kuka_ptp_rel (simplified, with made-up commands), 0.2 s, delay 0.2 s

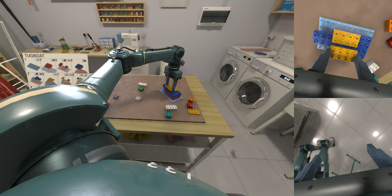R joints 28 105 -8 120 -68 101 -153, 302 -413 229, 0 0 -100, 0 -100 0, 110. L joints 92 41 -93 62 92 -90 3, 582 334 90, -1 0 -100, -30 -96 0, 57. Torso joints 402. Base. Head 45 41. Camera 89 60 458, 53 53 -66, 71 -71 0

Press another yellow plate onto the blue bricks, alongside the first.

L: PTP_REL {A1 -0.77, A2 -0.38, A3 0.00, A4 -0.64, A5 -0.25, A6 0.70, A7 -0.25}
L: GRIP(46.6)
